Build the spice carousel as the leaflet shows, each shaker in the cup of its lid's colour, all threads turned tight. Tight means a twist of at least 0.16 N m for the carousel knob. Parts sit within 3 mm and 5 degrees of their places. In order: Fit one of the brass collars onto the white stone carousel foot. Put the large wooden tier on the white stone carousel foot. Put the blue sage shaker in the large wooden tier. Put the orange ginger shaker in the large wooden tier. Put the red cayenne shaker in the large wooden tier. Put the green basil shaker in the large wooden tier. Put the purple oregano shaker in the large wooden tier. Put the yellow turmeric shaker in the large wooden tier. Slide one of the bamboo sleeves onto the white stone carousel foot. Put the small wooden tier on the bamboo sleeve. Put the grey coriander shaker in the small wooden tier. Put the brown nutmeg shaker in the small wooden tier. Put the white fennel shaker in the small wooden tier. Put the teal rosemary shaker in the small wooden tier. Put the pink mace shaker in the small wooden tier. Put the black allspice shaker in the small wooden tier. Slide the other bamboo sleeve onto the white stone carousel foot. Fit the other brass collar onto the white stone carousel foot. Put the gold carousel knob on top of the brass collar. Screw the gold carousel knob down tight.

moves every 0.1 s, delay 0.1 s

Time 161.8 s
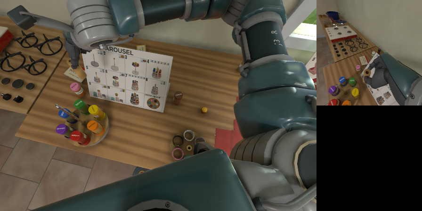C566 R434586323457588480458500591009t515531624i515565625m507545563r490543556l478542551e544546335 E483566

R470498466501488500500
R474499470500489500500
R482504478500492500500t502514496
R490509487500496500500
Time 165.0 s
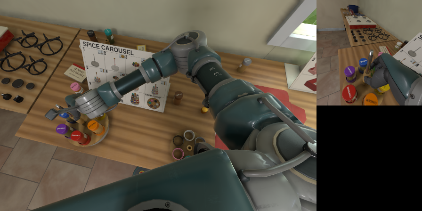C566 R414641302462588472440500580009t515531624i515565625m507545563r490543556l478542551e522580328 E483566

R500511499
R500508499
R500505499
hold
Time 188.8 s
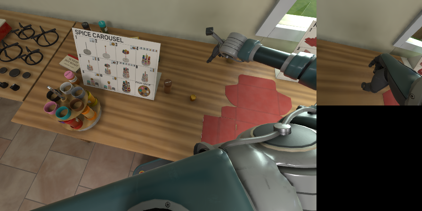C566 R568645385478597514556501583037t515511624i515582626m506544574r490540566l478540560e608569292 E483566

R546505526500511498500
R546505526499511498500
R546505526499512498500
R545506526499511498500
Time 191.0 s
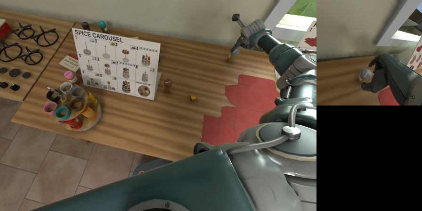C566 R608654409487598516580500561037t515511624i515582626m506544574r490540566l478540560e593579306 E483566

R504514499i500495500
R500511498t500504500i500495500
R499508497t500504500i500495500
Ri500495500
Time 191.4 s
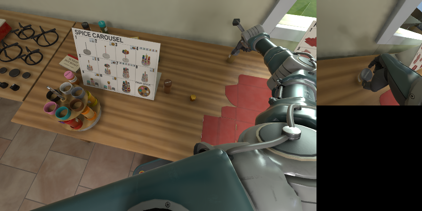C566 R610660409487598516579500561029t515517624i515577626m506544574r490540566l478540560e590582308 E483566

R499500498t500504500i500494500
R499499498t500504500i500494500
Ri500495499
Rt501511498i501489497m500500497r500500498l501500498
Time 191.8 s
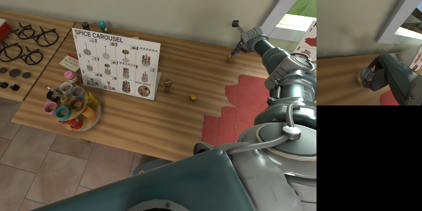C566 R610661409487598516580500561024t515519625i515573626m506544574r490540566l478540560e589583308 E483566

Rt501518496i502483495r500500497
Rt501519495i502482495m500500497r500500497l501500497
Rt501520495i502481495m500500497r500500497
R499498498m500500497r500500497l501500498
R499494498t502519496m500500497r500500497l500500498
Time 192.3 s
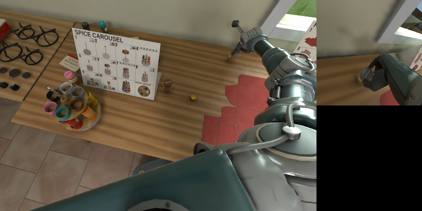C566 R610662409487598516580500561022t515521624i515571625m507544570r490540563l479540557e589583308 E483566

R499490498m500500497r500500497l500500498
R499488498
R497489497m500500497r500501497l500501498
R492484494500499500500
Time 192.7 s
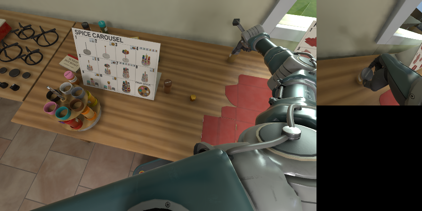C566 R610659409487598516580500561022t515521624i515571625m507544567r491540560l479540554e590582307 E483566

R485479490500497500500m500500497l500501498
R473477483500494500500m500501498r499501499l500501498
R461479478500491500500
R454482474500489500500
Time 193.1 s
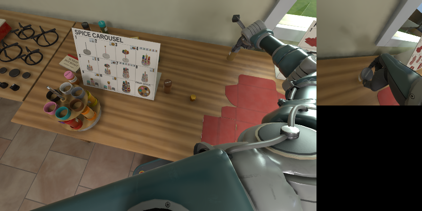C566 R604652405487598516577500564022t515521624i514571625m507544563r490541557l478541552e598577302 E483566

R452485474500488500500r500501499
R452486474500488501500
R452487474500489501500
R452486473500489500500
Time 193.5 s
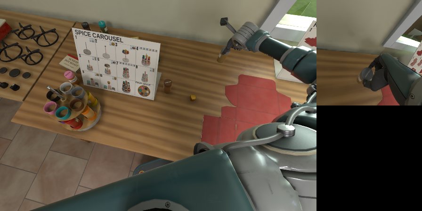C566 R585645395485598514566500576022t515521624i514571625m507545563r490542556l478542551e605571295 E483566

R452486473499488500500
R453485474499488500500
R453485474499489500500
R453484474500489501500
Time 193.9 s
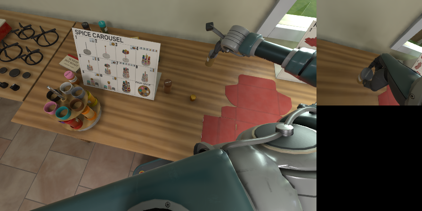C566 R565640384483598511552500585022t515521624i514571625m507545563r490542556l478542551e608568293 E483566

R453484474500489501500
R453484473500489500500
R453484473500489500500t500519495r500501499
R453484474500489500500e494501509
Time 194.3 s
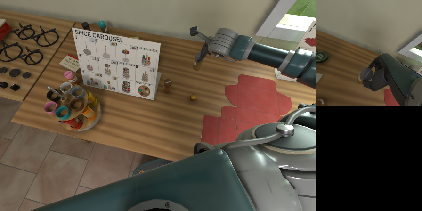C566 R545633373481598508538500592022t515521624i514571625m507545563r490542556l478542551e608568293 E483566

R453485475500488500500e492503511
R452485475499488500500e489510512
R452486475499489500500e486513514
R451486476500489500500
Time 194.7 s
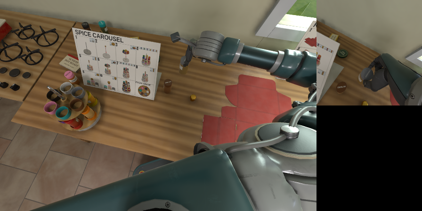C566 R526627362480598505522500598022t513521624i514571625m507545563r490543556l478542551e604571298 E483566

R450487477500489500500
R450488478500489501500t503519496
R449488480500488501500
R449488481500488500500
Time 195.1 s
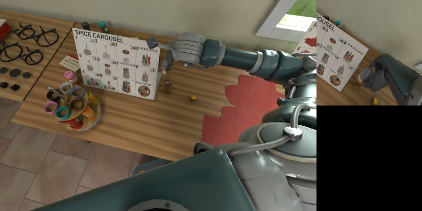C566 R505622353479598501506500600022t513521624i514571625m507545563r490543556l478542551e595577306 E483566

R448489482500488500500
R447490483500489500500
R447490485500489500500
R447491485500489500500
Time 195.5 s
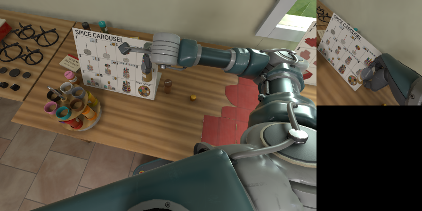C566 R484617345479598498489500599022t514521624i514571625m507545563r490543556l478542551e579583316 E483566

R447491486500488500500
R447491487500488500500
R446490488500489501500
R446491488500489501500
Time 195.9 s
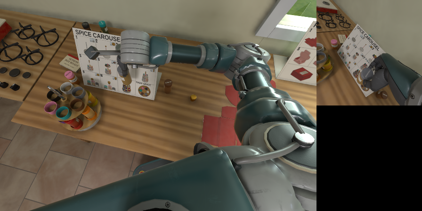C566 R462614340481598494472500596022t514521624i514571625m507545563r490543556l478542551e559585324 E483566

R446492488500489500500
R446492488500489500500e453498505
R446493487500489501500
R447494487500489501500
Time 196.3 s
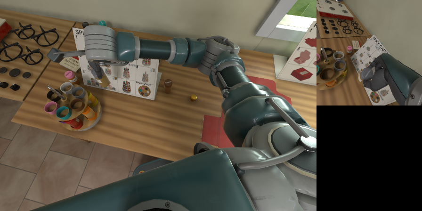C566 R439611335482598491457500590022t514521624i514571625m507545563r490543556l478542551e539584328 E483566

R448496488501489500500
R455501489501491500500
R465505491500493501500e472501494
R480507494500496501500e484505494
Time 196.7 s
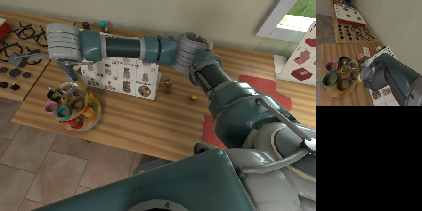C566 R418610330484598488443500582022t514521624i514571625m507545563r490543556l478542551e521581327 E483566

R491507497500498501500
R498504498
R500502499
R500500499
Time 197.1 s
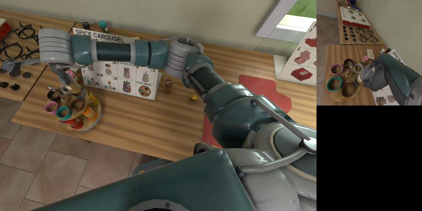C566 R412612329483598487440500580022t514521624i514571625m507545563r490543556l478542551e517583325 E483566

hold
hold
hold
hold
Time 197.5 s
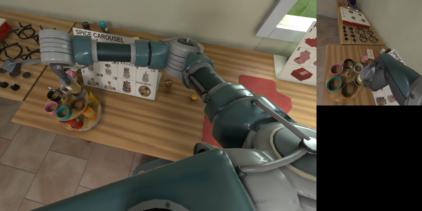C566 R412613329483598487440500580022t514521624i514571625m507545563r490543556l478542551e517583325 E483566

R501500499
hold
hold
hold
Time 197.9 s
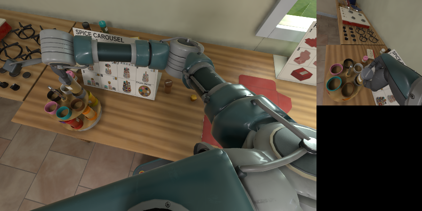C566 R413613329483598487440500580022t514521624i514571625m507545563r490543556l478542551e517583325 E483566

R499504500
R499508500
R499511500
R499511500
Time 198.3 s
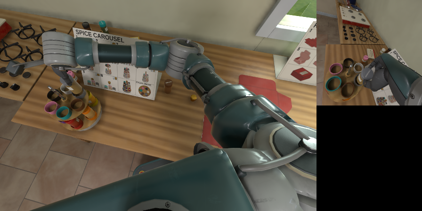C566 R412615329483598487440500580022t514521624i514571625m507545563r490543556l478542551e517584325 E483566

R499512499
R500513499
R500513499
R500511499
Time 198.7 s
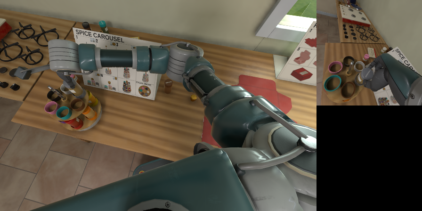C566 R412621329483598487440500580022t514521624i514571625m507545563r490543556l478542551e518586324 E483566

hold
R500501499
hold
hold
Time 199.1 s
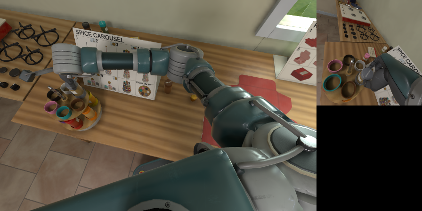C566 R412623330483598487440500580022t514521624i514571625m507545563r490543556l478542551e518587324 E483566

Rt501510498i502490498
R500500498500501499500t499500500i500499500
Rt500499500i500501500
R499499498t500499500i499502500
Rt501499500i500502500
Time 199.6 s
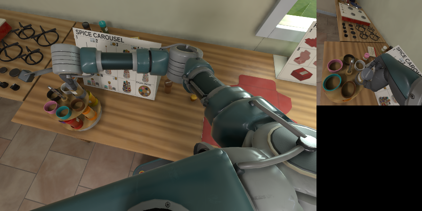C566 R412623329484598487441500580025t514519624i514573625m507545563r490543556l478542551e518587324 E483566

R500498499t500498500i500502500
R500493499t501493500i501507500m500499504r500499504l500500502
R500487499t501494500m500498507r500499503l500499503
R499487499m500498507r500498507l501498506
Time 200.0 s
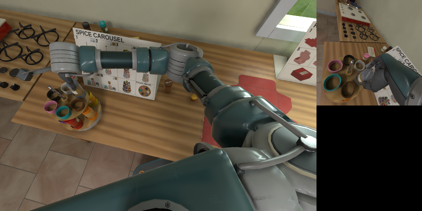C566 R412621329484598487441501580032t514515624i515578625m507544565r490542558l478541552e518587324 E483566

R500489499m500500506r500499504
R506489500501501500500t500499500i500502500m500501504l500500503e504499502
R515489502501503500500m500501503r500500502l500500502
R528498504501506499500i500501500
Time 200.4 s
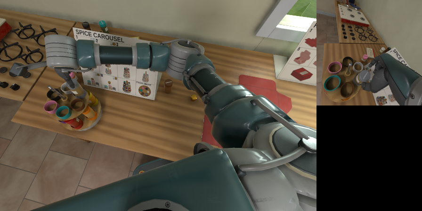C566 R414616330483598488441500581036t515512624i515582625m507544573r490541562l478540557e518584325 E483566

R539507507501509498500r500500502l501499502e532494508
R546515507501510498500r500500502e539496507
R549517507501510498500
R551519505501511497500
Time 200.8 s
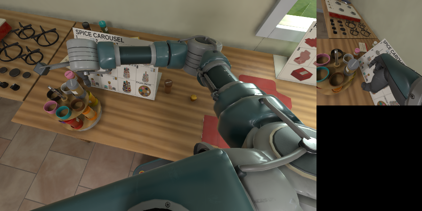C566 R431619333484598492452500588037t515512624i515582625m507544574r490541565l479539559e530583328 E483566

R551517506501511497500
R550516505501511497500
R551515505501511497500
R551515506501511497500
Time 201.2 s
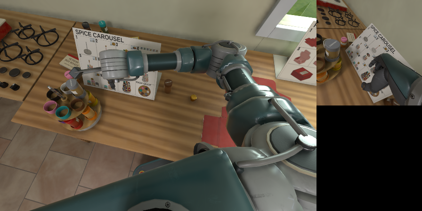C566 R452627336486599496467500594037t515512624i515582625m507544574r490541565l479539559e548586326 E483566

R551515506500511497500e541503487
R550515506500511497500e540502485
R550514507501511497500
R551515506501511497500
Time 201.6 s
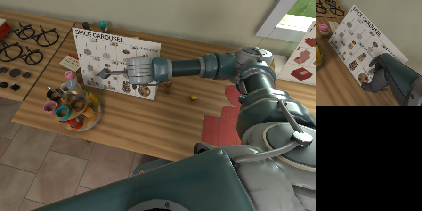C566 R474633340489599498483500599037t515512624i515582625m507544574r490541565l479539559e565587321 E483566

R551515505500511497500
R551515506500511497500
R549516508500511497500
R542519514500510496500
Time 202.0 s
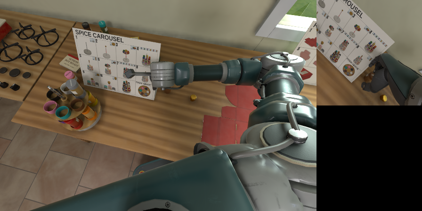C566 R496640343493600500499500600037t515512624i515582625m507544574r490541565l479539559e581584314 E483566

R534521521500510495500
R522523522500508496500
R512522519500505497500
R504517511500503498500
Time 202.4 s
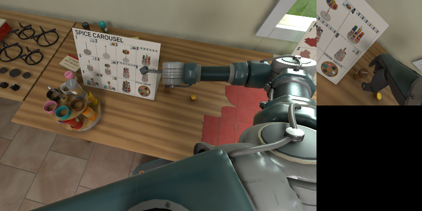C566 R509649352499600500512500599037t515512624i515582625m507544574r490541565l479539559e587583310 E483566

R501512503
R500506499
hold
hold
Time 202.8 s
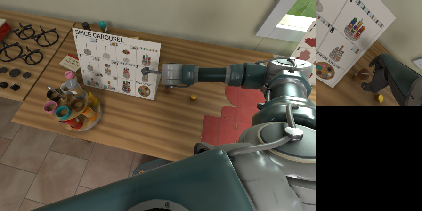C566 R510654354500600500514500599037t515512624i515582625m507544574r490541565l479539559e586585310 E483566

R501506502
R502513504t500503500i500497500
R502516503t500505500i500495500
R501515501i500495500
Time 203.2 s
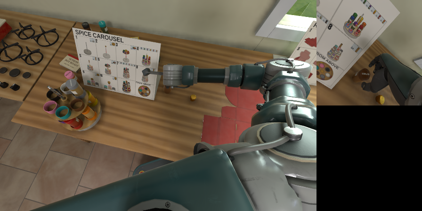C566 R511657355500600500514500599034t515513624i515581625m507544574r490541565l479539559e586586310 E483566

R500511499t500504500i500495500
R499508498t500504500i500495500
Ri500495500
Rt500504500i500495500
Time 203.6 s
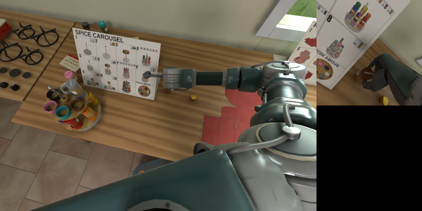C566 R511662355500600500514500599026t515518624i515574625m507544574r490541565l479539559e585588309 E483566

Rt500504500i500501500
Rt500503500i500497500
Rt501510498i501489498m500500498r500500498l500501498
Rt501516497i502482496m500500497r500500497l500500497
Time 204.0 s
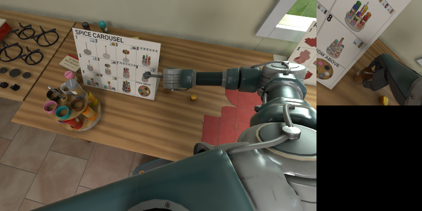C566 R511662355500600500514500599024t515520625i515573626m507544574r490541565l479539559e585588309 E483566

Rt501518496i502481495m500500497
Rt501519496i502481495m500500497r500500497l501500497
Rm500500497r500500497
R499495499m500500497l501501498
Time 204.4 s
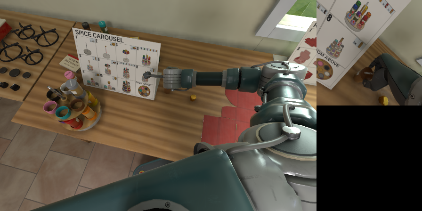C566 R511662355500600500514500599022t515521624i514571625m507544570r490541562l479539556e585588309 E483566

R499491499m500500497r500500497l500500498
R500490499
R499490498m500500497r500501497l500500498
R497483494500497499500
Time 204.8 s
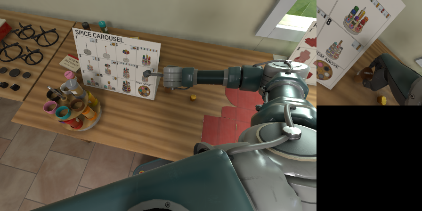C566 R512659355500600500514500599022t515521624i514571625m507544566r491540558l479539553e585587309 E483566

R495474487500494499500
R490471476500489498500m500501498r499501499l500501499
R483472468500484498500
R475475468500481498500
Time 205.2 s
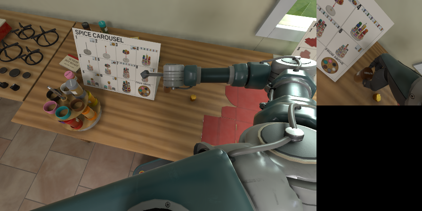C566 R509649348502600500502500600022t515521624i514571625m507545564r490542557l479540552e588583309 E483566

R468477472500481499500
R461480477500481499500r500501499l500501499
R456480480500481500500
R454480482499481500500
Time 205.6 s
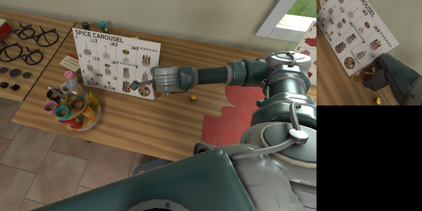C566 R495640338503600501474500597023t515521624i514571625m507545563r490542556l478541551e584583313 E483566

R453480483499480501500
R453481483500480501500
R453481483500481501500
R452481484499481501500
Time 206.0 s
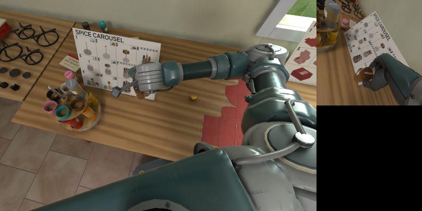C566 R475632330502600501447500585023t515521624i514571625m507545563r490543556l478542551e572583320 E483566

R452481485499481501500
R452481485500481501500
R452480484500481501500
R453479483499480501500
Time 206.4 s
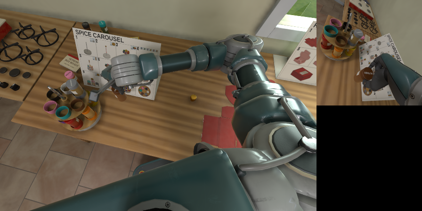C566 R455624324501600501426500567023t515521624i514571625m507545563r490543556l478542551e556581327 E483566

R453479482499481501500
R453479483499481501500
R453479484499481501500
R453481487500481501500e460490502
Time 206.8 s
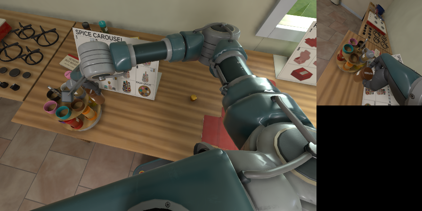C566 R436616318500600499410500543023t515521624i514571625m507545563r490543556l478542551e539576331 E483566

R454484489500481500500t500519495e460492499
R460492493500484500500e466494497
R468499496501487501500
R481506497501492501500
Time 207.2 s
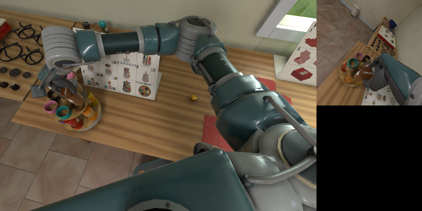C566 R418611314501600499402501519022t514521624i514571625m507545563r490543556l478542551e523571331 E483566

R492507498
R498505499500499500500
R500502499
hold
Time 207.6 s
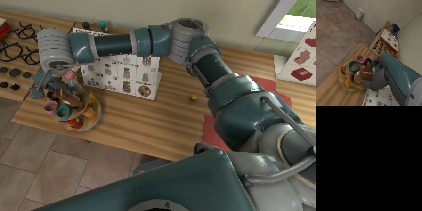C566 R414613314500600500401500513022t514521624i514571625m507545563r490543556l478542551e519572330 E483566

hold
R499504498
R498508498
R498510498
R499510498
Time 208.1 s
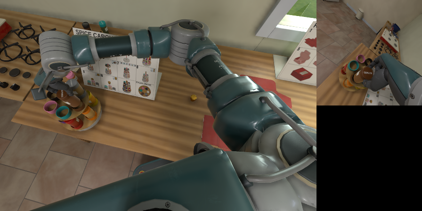C566 R414615314500600500401500514022t514521624i514571625m507545563r490543556l478542551e518573330 E483566

R499512498
R500513499
R500513500
R501511500
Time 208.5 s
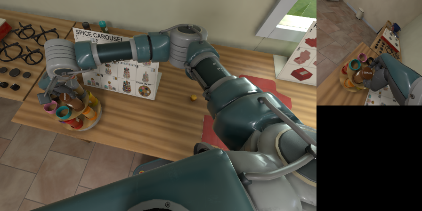C566 R414620313500600500401500514022t514521624i514571625m507545563r490543556l478542551e519575329 E483566

hold
R500501499
hold
R500500499
